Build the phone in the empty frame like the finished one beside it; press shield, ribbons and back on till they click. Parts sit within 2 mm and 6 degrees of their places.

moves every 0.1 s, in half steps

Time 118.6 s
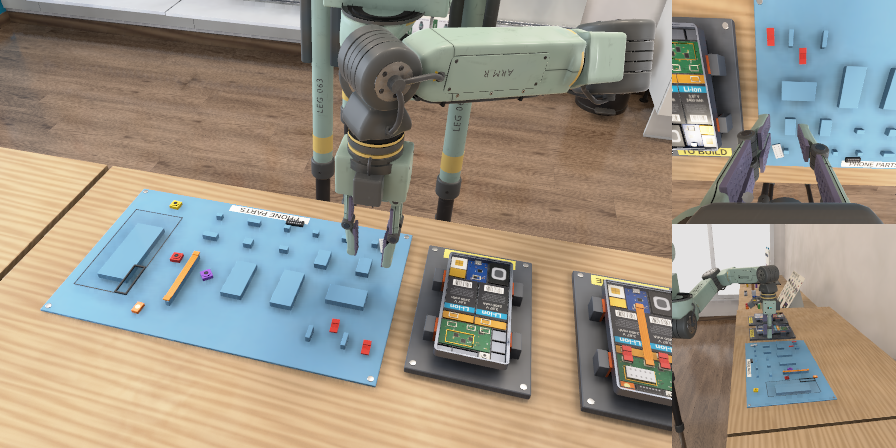C540 R508624389500600499403501522035e589578427

R417500593502498502500
R419500591
R422500586502498502500e449478453
R430506576e448494448
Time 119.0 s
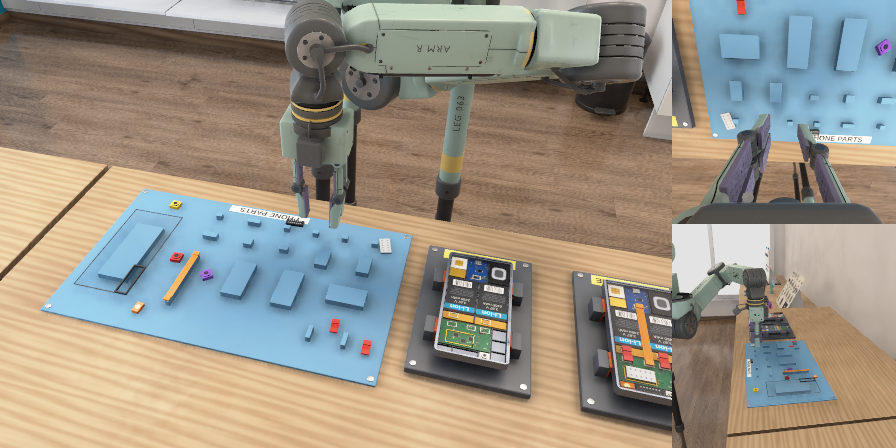C540 R491624407501600500402501521035e580572419

R447520558e456502456
R468534533e474506473
R485532517e487506486
R495522505e496510493
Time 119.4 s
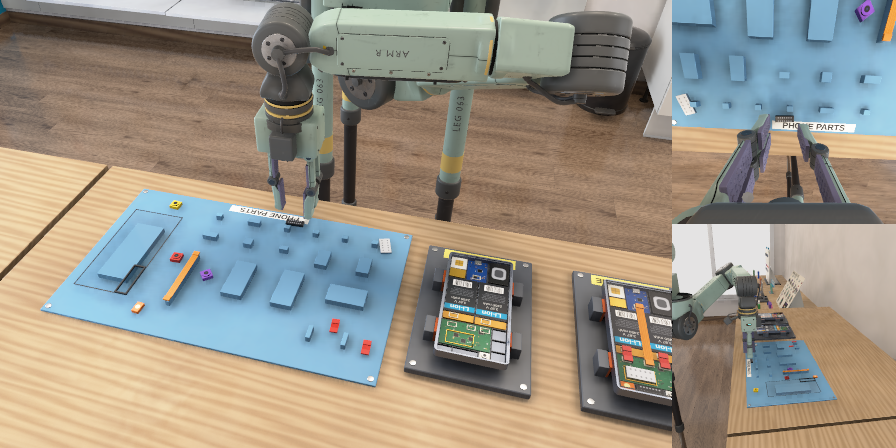C540 R483630416500600500402500521035e574572412

R500510500
R500504498500500500500
R500502500
hold
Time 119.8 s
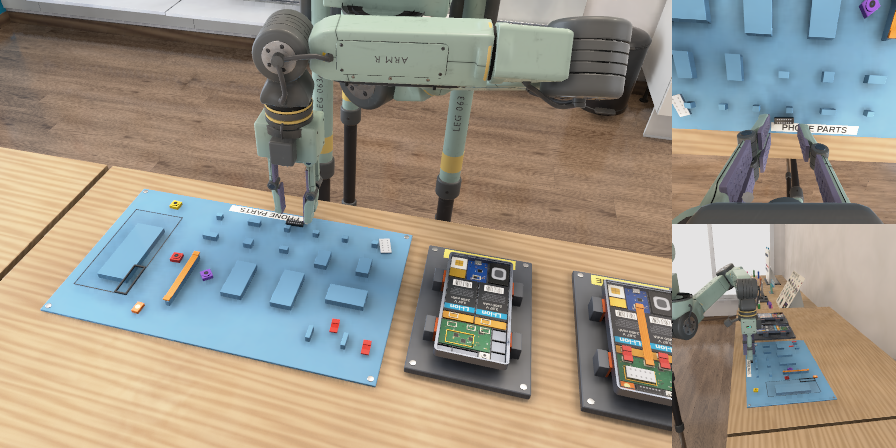C540 R483631416500600500402500521035e574573412

R500500500
hold
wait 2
R500510500
R500518498
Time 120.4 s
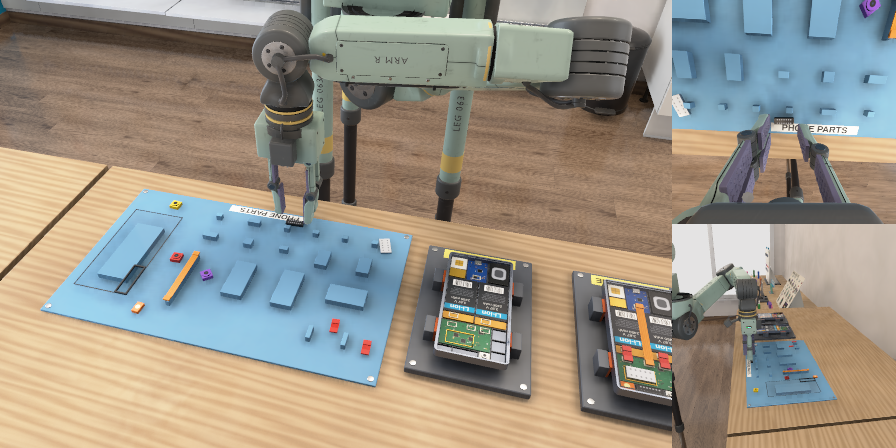C540 R483632416500600500402500521035e574573412

R500520498
R500516500
R500510500
hold
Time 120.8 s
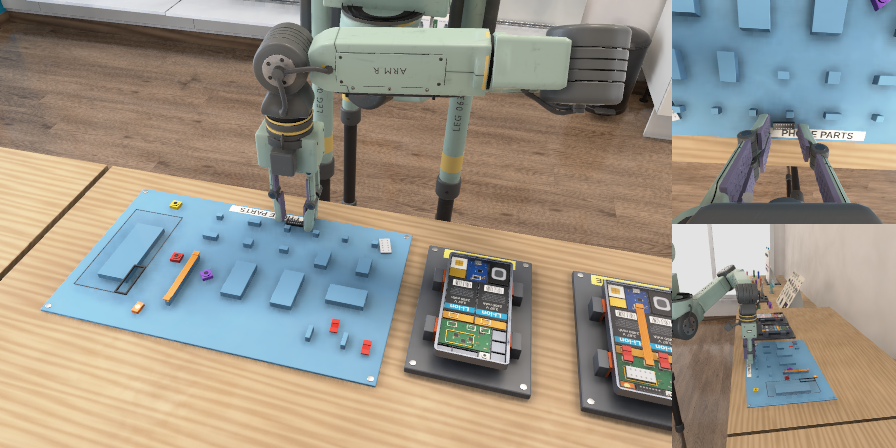C540 R483635416500600500402500521035e574574411

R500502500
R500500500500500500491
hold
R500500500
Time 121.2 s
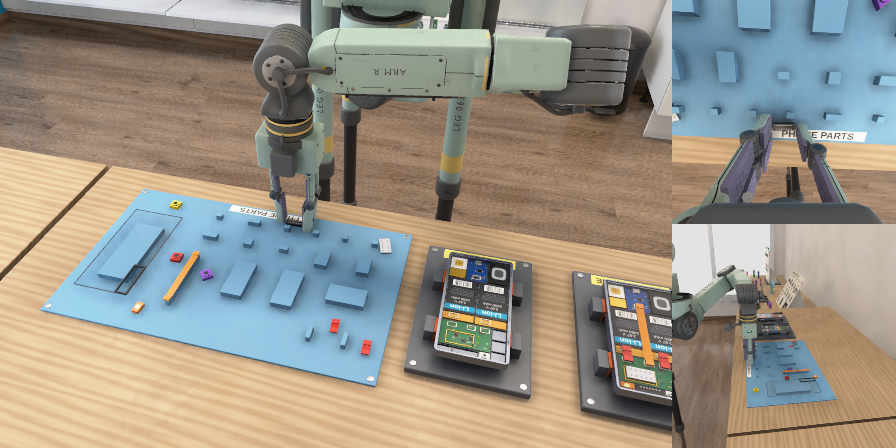C540 R483635416500600500402500521028e574574411

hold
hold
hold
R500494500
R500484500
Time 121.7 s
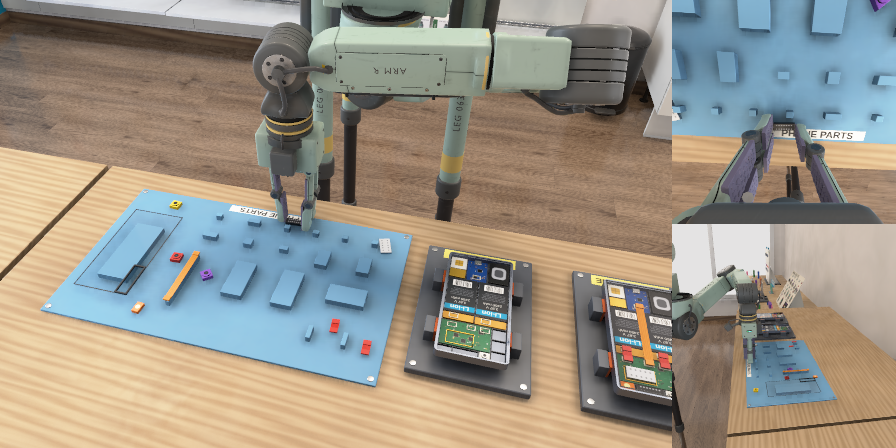C540 R483635416500600500402500521027e574574411

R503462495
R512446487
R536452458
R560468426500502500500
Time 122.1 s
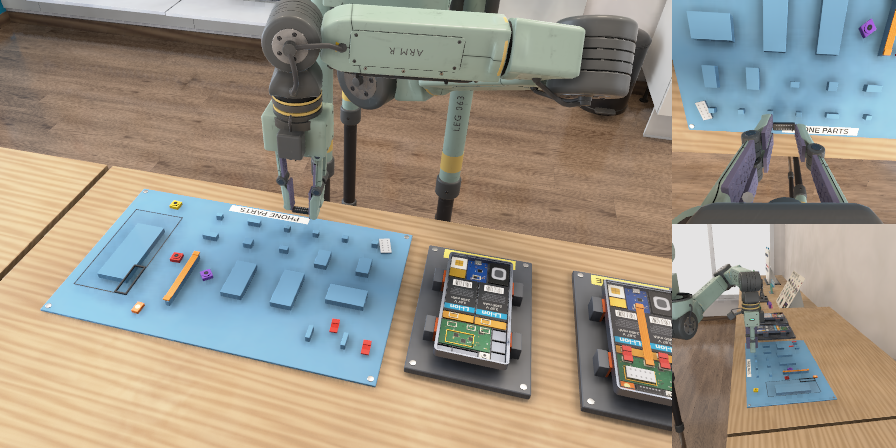C540 R488625410500600500402500521028e577574414

R575486409e553536538
R580496403500502500500e547536537
R580500403e538530533
R580502403500502498500e528500537
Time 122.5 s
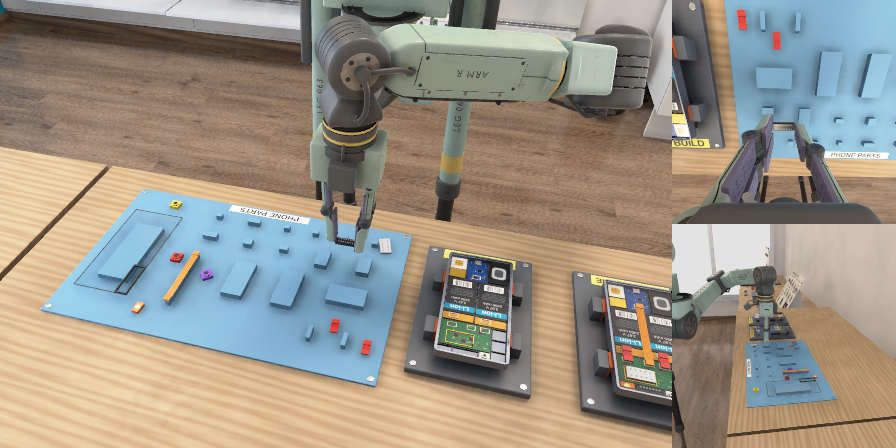C540 R505624390499600501403499523027e587581422

R581502401e521490532
R580500403498502498500e514500519
R580502403498504498500
R580502403
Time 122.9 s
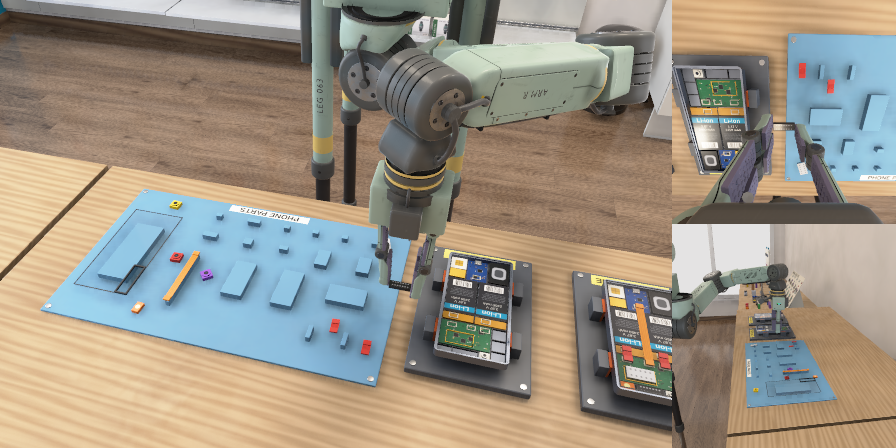C540 R522624370500600501403499525027e590582426

R576502406
R568502416
R555508431498502498500
R540514449
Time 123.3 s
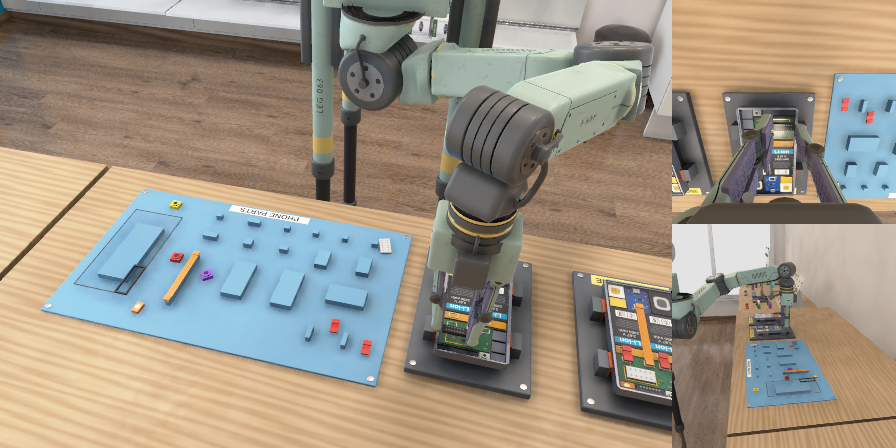C540 R535625354500600501403499525027e589585424

R524516470
R508514488
R502510498
R500508500
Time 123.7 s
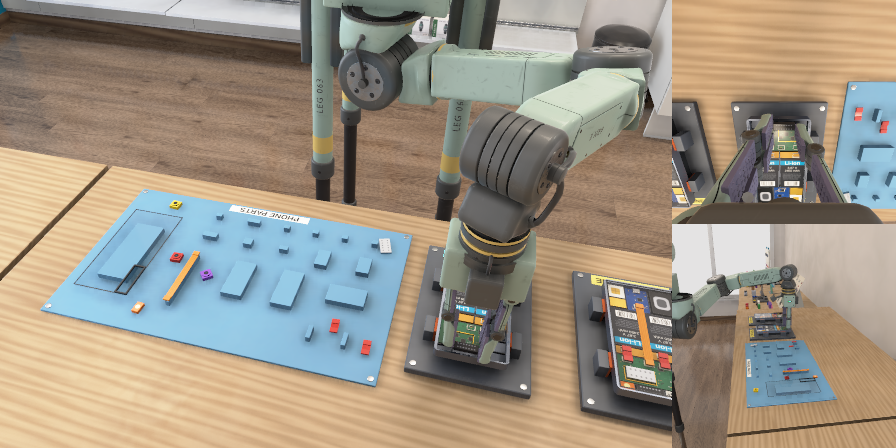C540 R537628352500600500403500526027e589586423

hold
hold
hold
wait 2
R498500500500500500505
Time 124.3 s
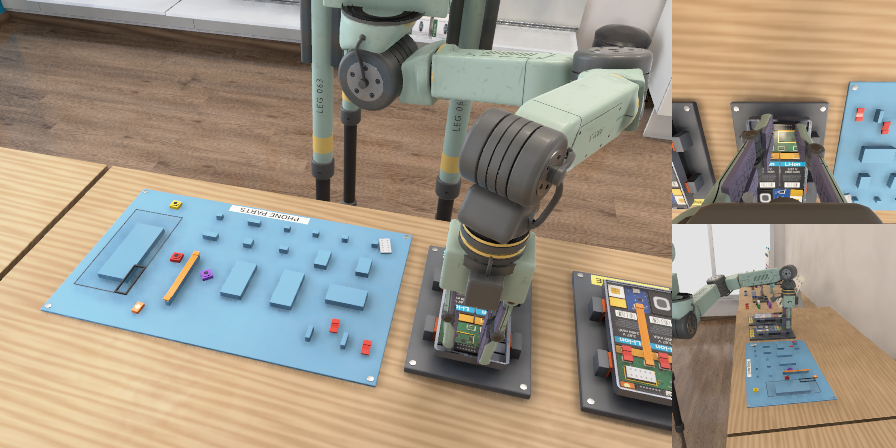C540 R537628352500600500403500526028e589586423

hold
hold
hold
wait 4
R498492500
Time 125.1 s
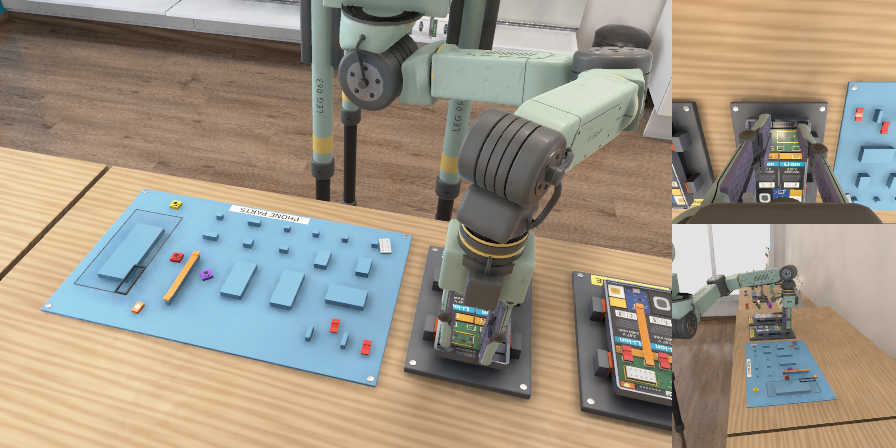C540 R537628352500600500403500526033e589586423

R490482502500496500500
R471480506500482500500
R453486510500464500490
R439492511500444500500
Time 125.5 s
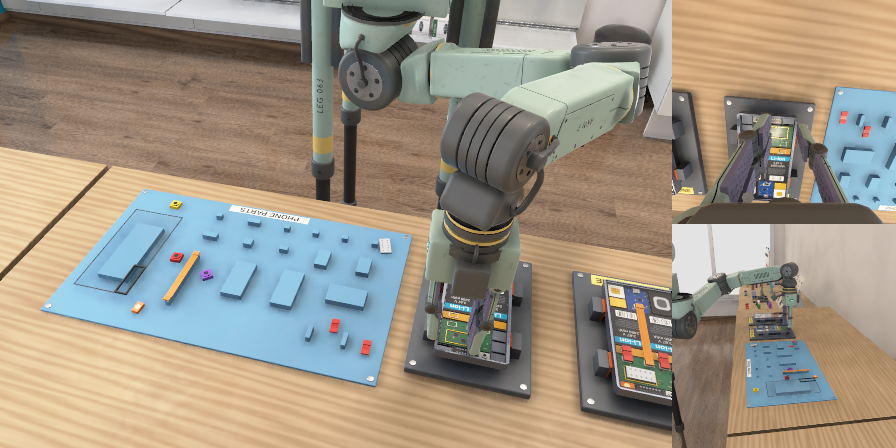C540 R531625353500600500401500513031e587583421

R431498513500430500500
R433500514500424500500
R437500513500422502500
R443498512500422502500e475466489
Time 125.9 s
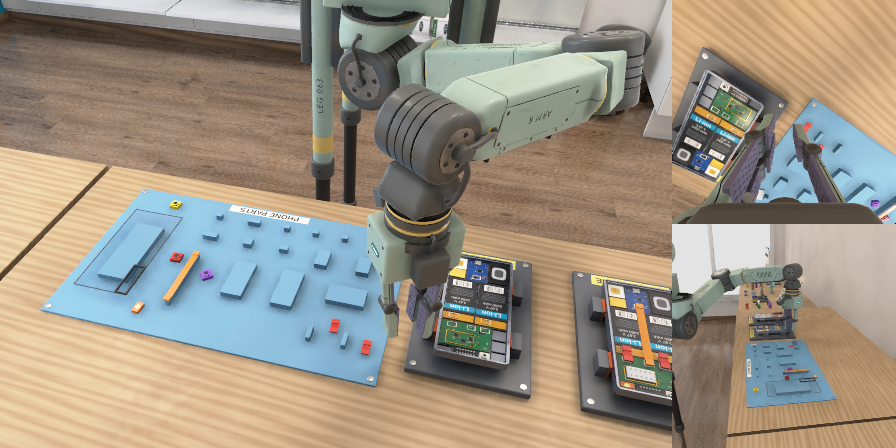C540 R517624355500600500408500461023e582578417

R445500512500424500500
R447500511500422500500
R447500511500422500500e476488483
R451500508500422500500e477500478
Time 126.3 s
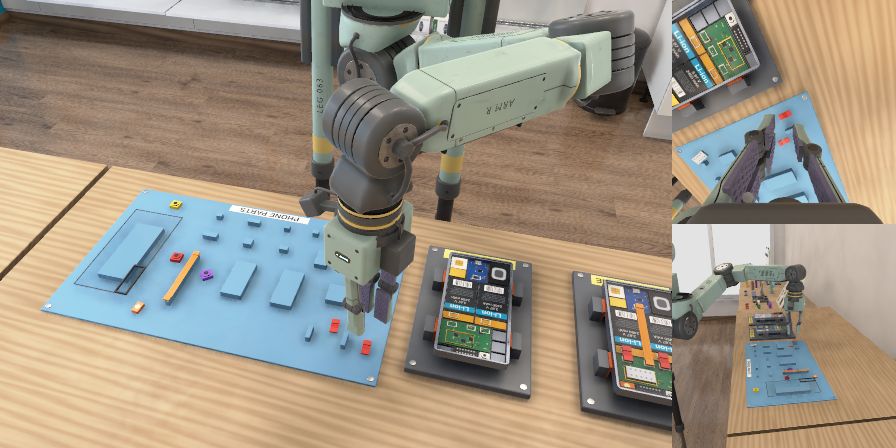C540 R506624358500600500443501418023e576572414

R449500509500422500500e475494481
R451500510500424502500e477502478
R453498510500424502500e477504478
R453500510500422500500e475504479
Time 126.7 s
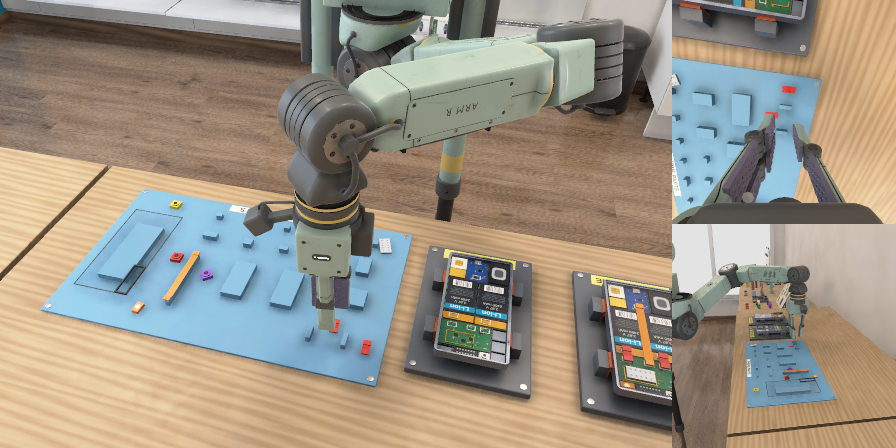C540 R496624360500600501495501400023e571572409

R453500510500422500500e473506477
R453500510500422500500e472496481
R453500508500422500500e471500480
R453500510500422500500e471504478
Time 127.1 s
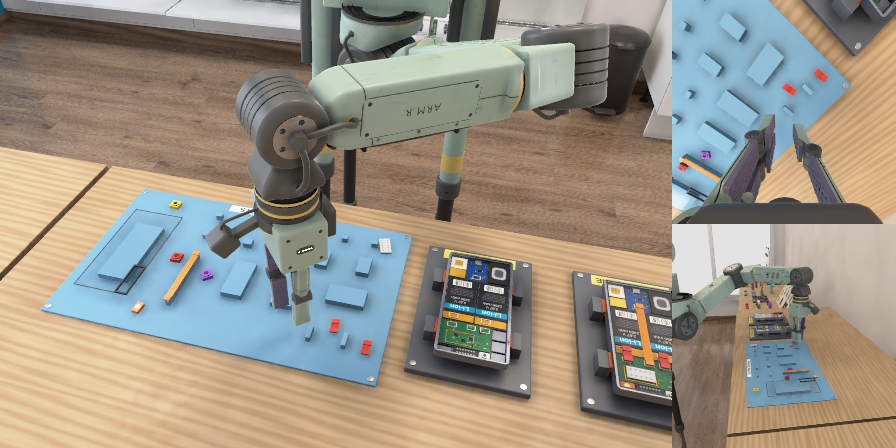C540 R486624362500600500549500413023e564572405

R453500510500422500500e470496484
R455500510500422500500e469504480
R453500510500422500500e467504480
R451500508500422500500e466494485
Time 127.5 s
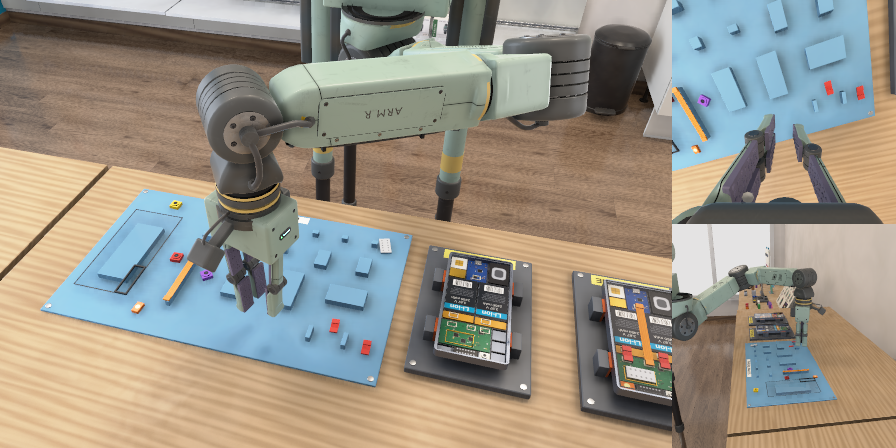C540 R476624364500600501588500452023e558573401

R451500510500422500500e463502481
R451500510500422500500e463504481
R451502510500424500500e462498484
R449500511498424500500e459504482
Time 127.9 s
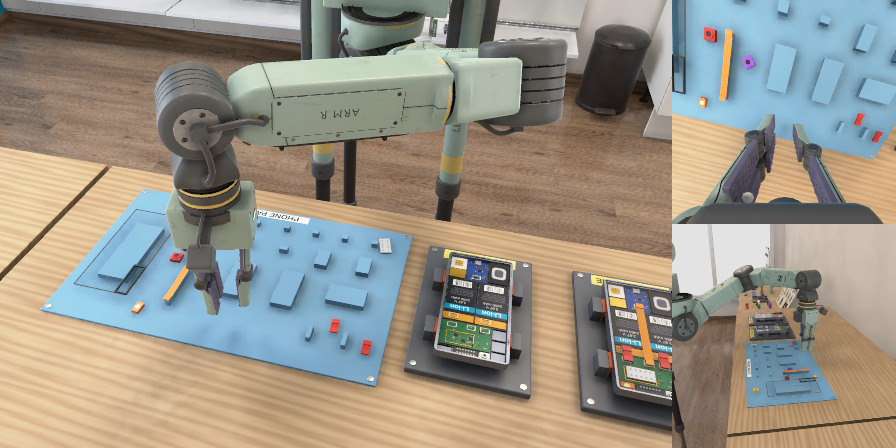C540 R466624365500600501600500506023e550572397

R447500511500422500500e457502482
R445500510500424500500e454494487
R443498510500424500500e450502484
R440500515500424500500e448506484
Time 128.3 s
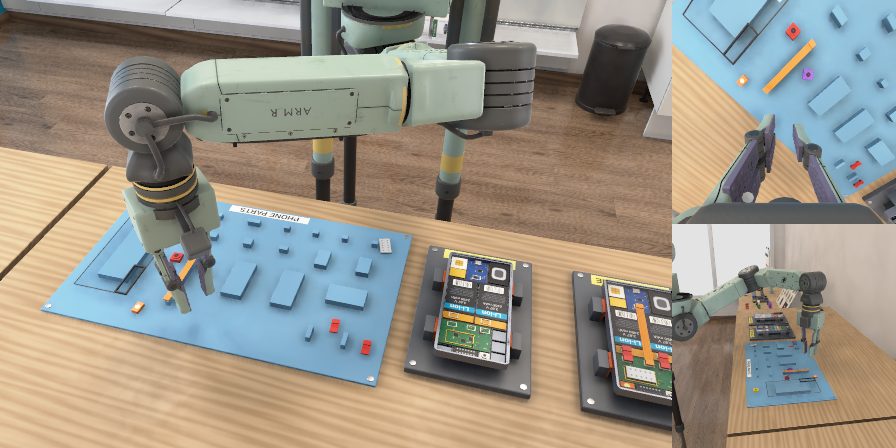C540 R454624368500600500582500558023e540572394

R435502514500422500500e445494489
R433502514498426500500
R435506514498434500500
R451522510500456500500
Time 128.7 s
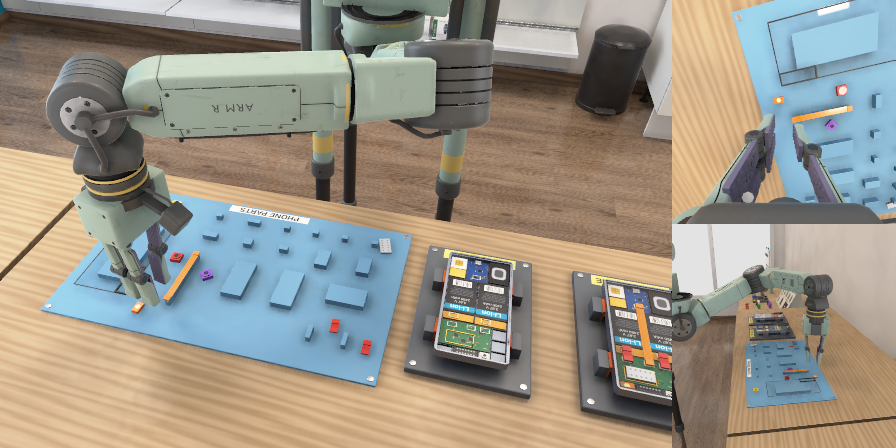C540 R441625370501600500541500591023e528570392

R464534505500478502500
R484532501
R494520501
R500510502500500500500
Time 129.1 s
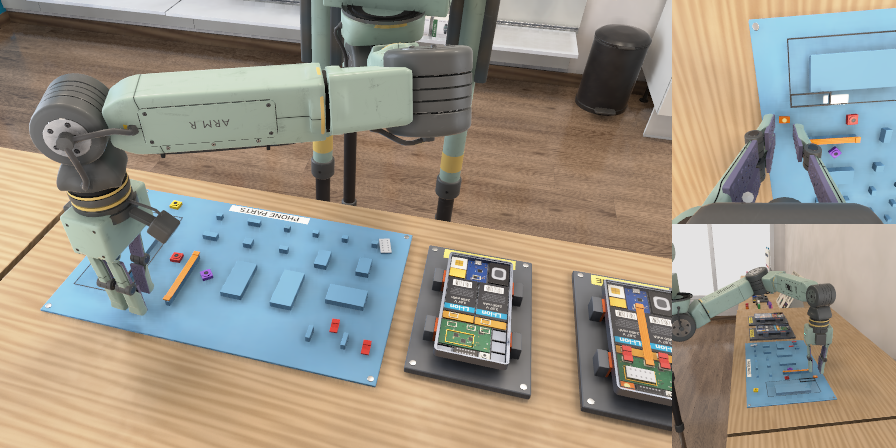C540 R436631371500600500532500595023e524572391

R500506500
hold
hold
hold
R502510500
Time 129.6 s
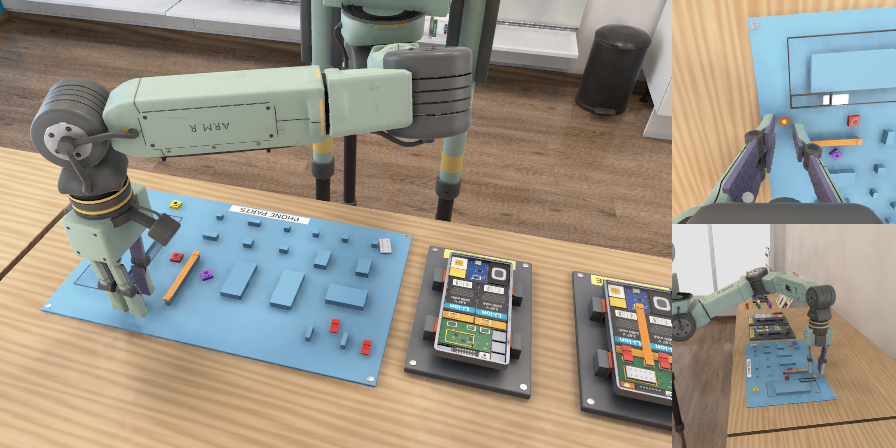C540 R436632371500600500532500595023e524572391

R502518500
R500520500500498500500
R500516500
R500510500
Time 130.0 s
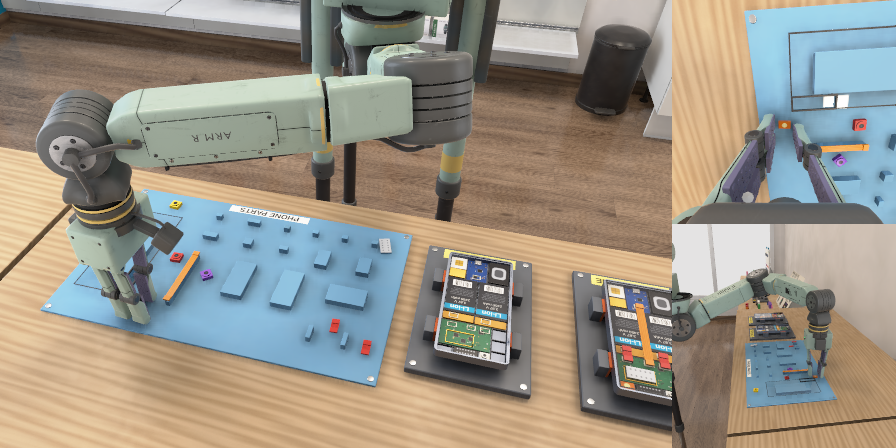C540 R436635371500600500531500595023e524573390

hold
R500502500
R500500500500500500491
hold
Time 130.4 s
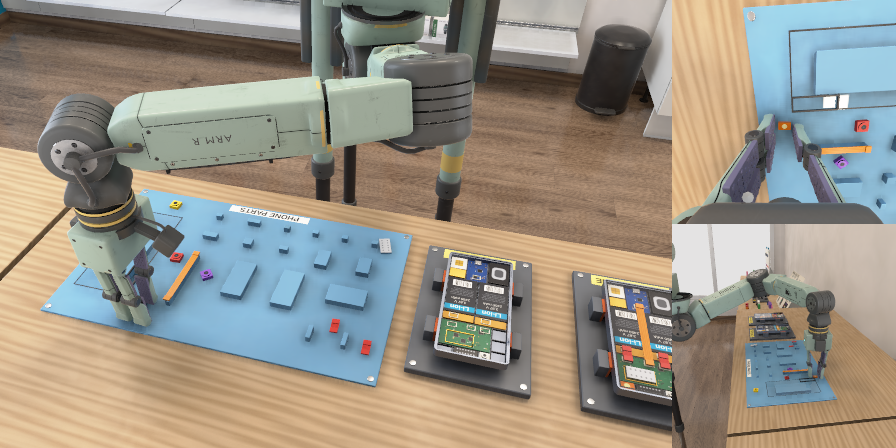C540 R436636371500600500531500595020e524574390

hold
hold
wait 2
R500494500
R500484500
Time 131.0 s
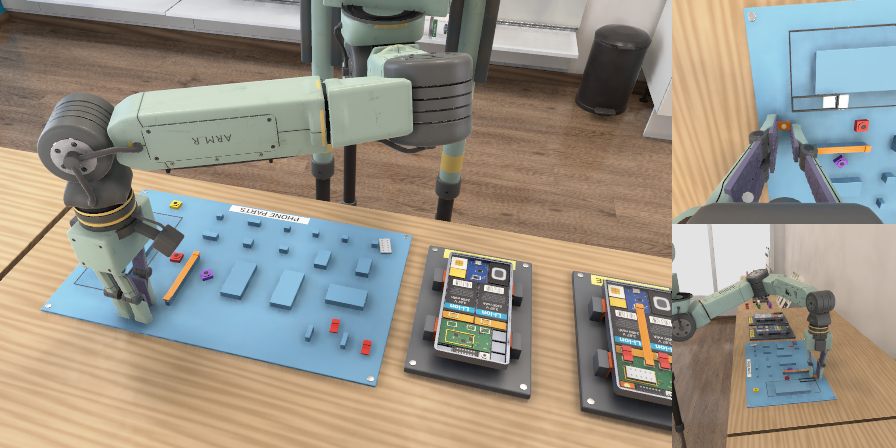C540 R436635371500600500531500595015e524573390

R504462499
R518444496500504500500
R555450488500516500500
R594468478500532500500
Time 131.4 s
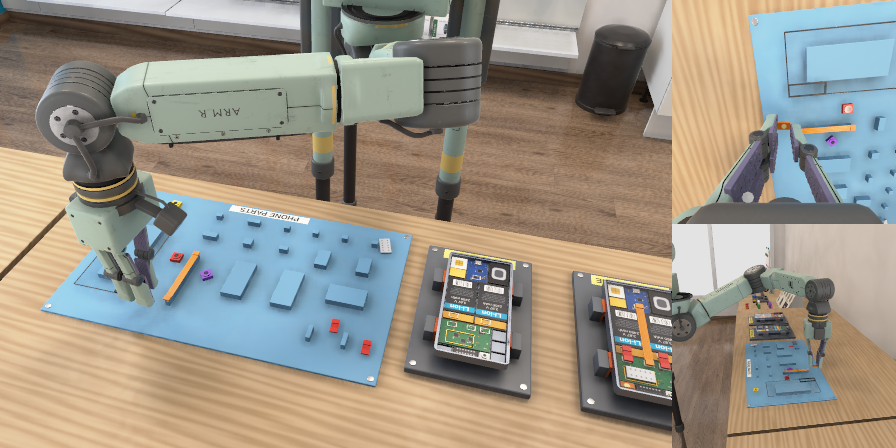C540 R441626370500600500536500593015e528569392

R615486472500546500500e601516515
R619496473500554500500
R623500472502560500500
R625502472502564498500
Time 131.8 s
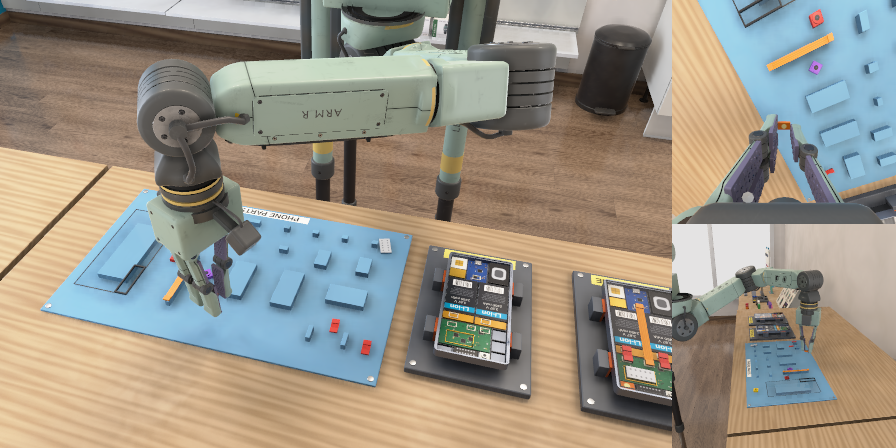C540 R466624365499600500567500574015e550573397

R622502470500568498500
R619502473500568498500
R619500473500568500500
R621500472500568500500
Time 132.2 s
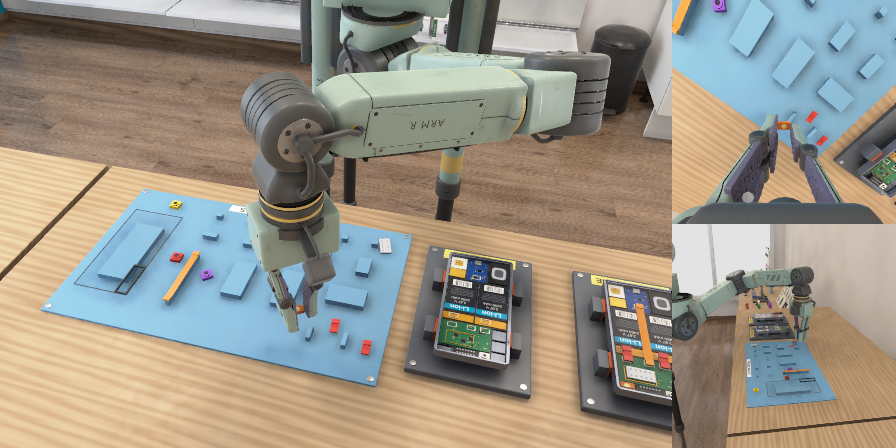C540 R491624359499600500594501533015e568580404

R623500472500566498500e566508549
R619500471500560498500e555502548
R615500474500554498500e548504545
R601504477502544500500e538490543
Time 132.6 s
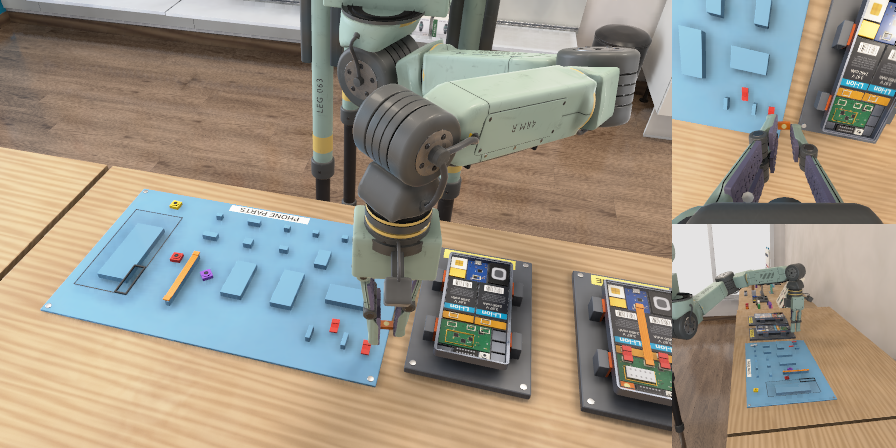C540 R516624353499600500600501490015e581582414

R584508480500530498500e528486537
R560510485500518498500
R533514491
R511514496
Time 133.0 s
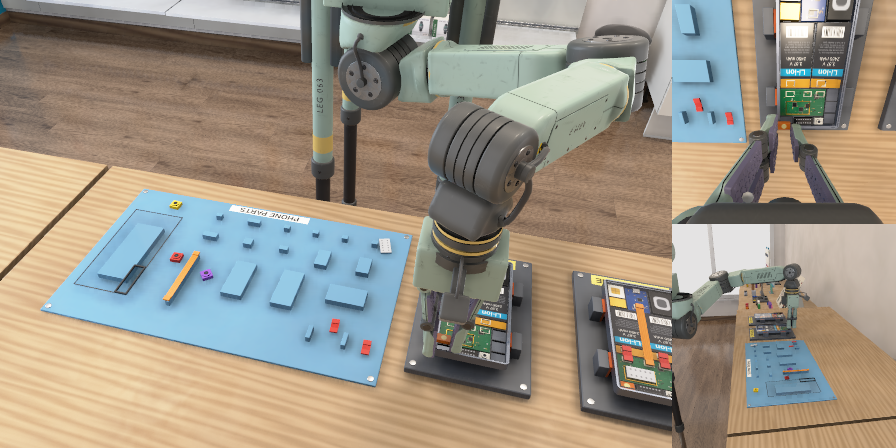C540 R530626350500600501597500475015e585582420

R502512500
R500508500
R500504500
hold
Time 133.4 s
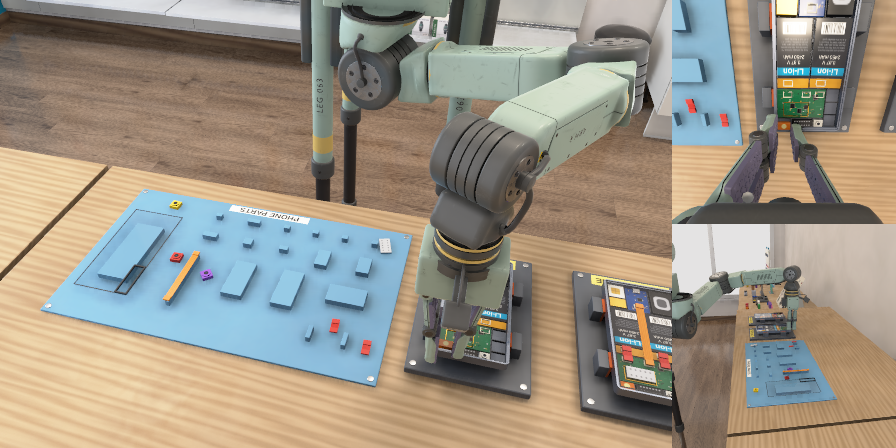C540 R531628350500600500597500475015e586582420

hold
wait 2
R500500500500500500505
hold
hold
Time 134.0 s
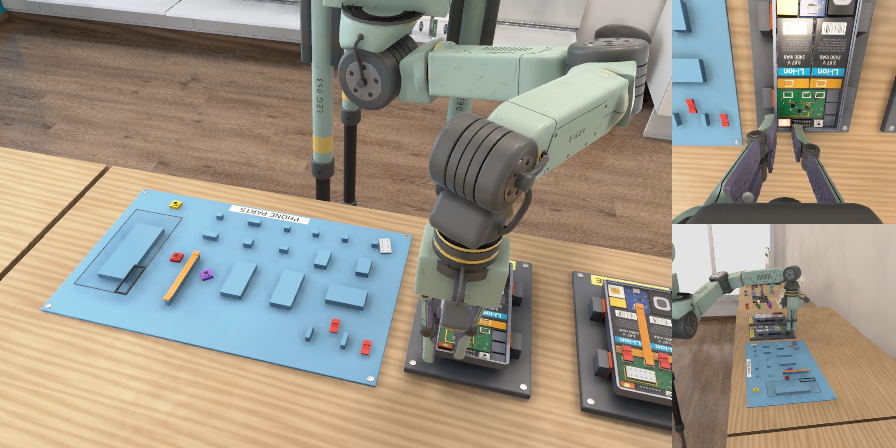C540 R530628350500600500597500475021e586582420

hold
hold
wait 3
R497490503
R489480506500504500497
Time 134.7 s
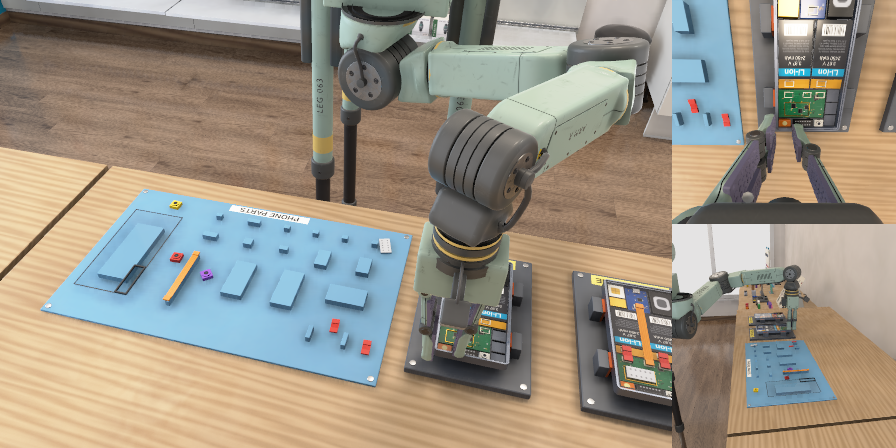C540 R530627351500600500597500475021e585582420

R474480512500520500500
R457486519500540500500
R444494526500558500500
R441498529500572500500
